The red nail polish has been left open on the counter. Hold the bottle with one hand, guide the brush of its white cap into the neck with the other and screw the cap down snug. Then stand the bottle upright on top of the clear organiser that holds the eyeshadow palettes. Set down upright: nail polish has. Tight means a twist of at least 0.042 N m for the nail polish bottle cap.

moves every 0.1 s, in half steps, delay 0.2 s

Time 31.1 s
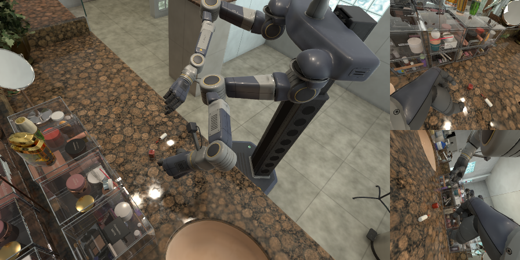C551 R483663406436570467512466407020t515522624i515571625m506544574r490540566l479539560e527602518 L488661351482569570587478544031t515485625i515422625m506456574r490460566l479461560e527626402

R494548477520434528500 L435536522512546524500e508506424
R496544483519438526500 L448540525512544521500e515510421
R500540487515450521500 L465540526510534518500e517514435
R502536493510470512500 L482540525506520511500
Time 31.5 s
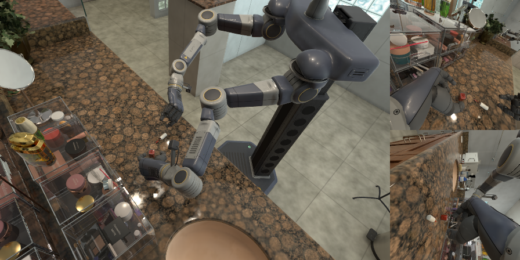C551 R481672399444563446563489423020t515522625i515571625m506544574r490540566l479539560e526616512 L472667355499559581600493506031t515485625i515422625m506456575r490460566l479461560e527627386

R503524497505486506500 L491532520502510506500
R503514503 L497520515
R503506503 L502512512
R503502500
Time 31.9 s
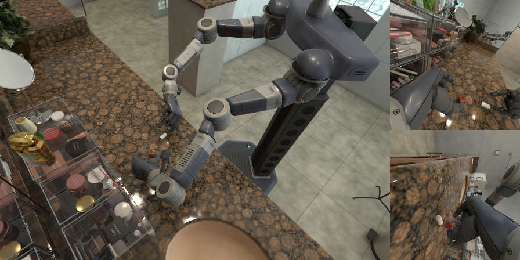C551 R481680397450562439578500437020t515522625i515571625m506544574r490540566l479539560e526621504 L468675359507556583600500491031t515485625i515422625m506456575r490460566l479461560e530630376

R503500500
hold
hold
hold
hold
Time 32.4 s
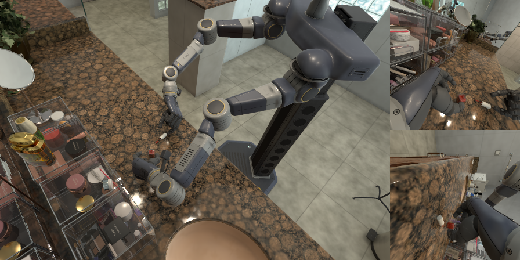C551 R481680397450562439578500437020t515522625i515571625m506544574r490540566l479539560e526622503 L468676360507556583600500492031t515485625i515422625m506456575r490460566l479461560e530631376

R504496505 L504496505
L507496505
L505496503
R504498502
hold
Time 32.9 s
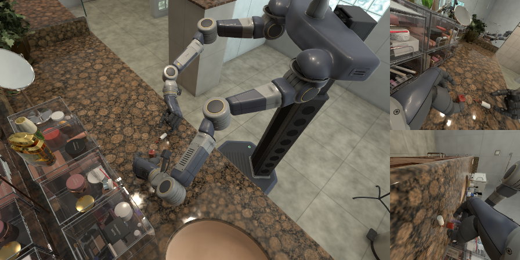C551 R482680397450562439577500437020t515522625i515571625m506544574r490540566l479539560e526622504 L469676360506556583600500492031t515485625i515422625m506456575r490460566l479461560e530631377

hold
R503502500500498500500 L501504504
R502508499 L502512509
R502518499 L503520513
R503524500498500501500 L504524517500502500500
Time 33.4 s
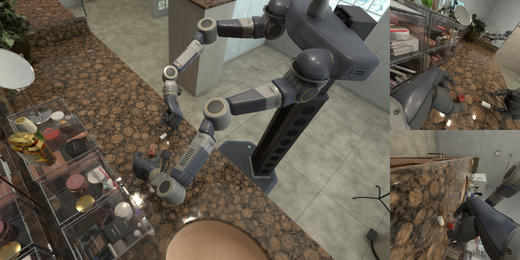C551 R482681397451562439578500437020t515522625i515571625m506544574r490540566l479539560e526622503 L468677361507556583600500492031t515485625i515422625m506456575r490460566l479461560e530631377

R503524500 L505526522
R503524500 L505524525
R503520500500498500500 L503522523
R503518500 L504518520
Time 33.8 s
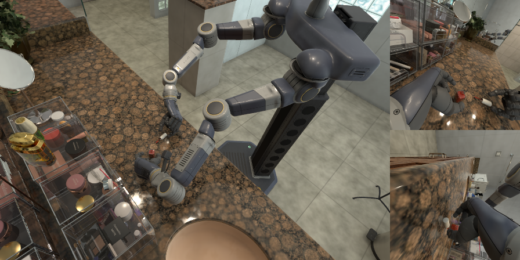C551 R482686396451561438578500438020t515522625i515571625m506544574r490540566l479539560e527626502 L469682364508556583600500491031t515485625i515422625m506456575r490460566l479461560e531634378

R501514502 L504514515
R503508503 L504508512
R503502503 L504502507
hold
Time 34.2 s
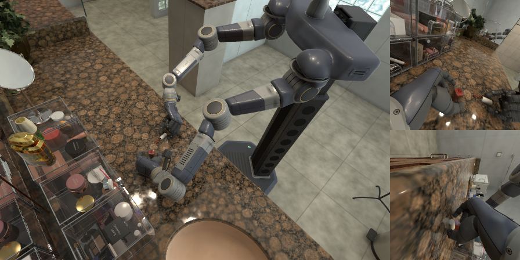C551 R482690396451562438579500438020t515522625i515571625m506544574r490540566l479539560e528629500 L469686368507556583600500491031t515485625i515422625m506456575r490460566l479461560e531637382

hold
Rt501504500i500498500 Lt500497500i500503500
Rt501506500i500495500 Lt500495500i500505500
Lt500495500i500505500
Rt500506500i500495500 Lt500495500i500505500
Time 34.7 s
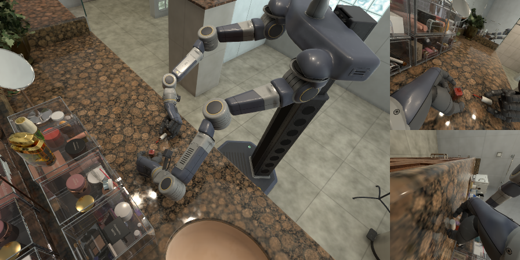C551 R482690396451562438579500438018t515523625i515570625m506544574r490540566l479539560e528629500 L469687368507556583600500491029t515484625i515423625m506456575r490460566l479461560e531637382

Rt500505500i500495500 Lt500495500i500505500
Rt500505500i500495500 Lt500495500i500505500
Rt500505500i500495500 Lt500495500i500505500
Rt500505500i500494500 Lt500495500i500505500
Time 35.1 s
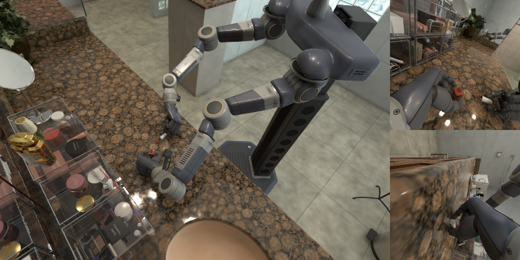C551 R482690396451562438579500438009t515530625i515564626m506544574r490540566l479539560e528629500 L469687368507556583600500491020t515478625i515429625m506456575r490460566l479461560e531637382

Rt500505500i500494500 Lt500495500i500505500
Rt501504499i501495499 Lt500495500i500505500
Rt502516494i503484494m500500498r500500498l500500498 Lt500491498i501509498m500500499l500500499
Rt503523491i504478490m500500497r500500497l501500497 Lt501480493i503519493m500500497r500500497l500500498
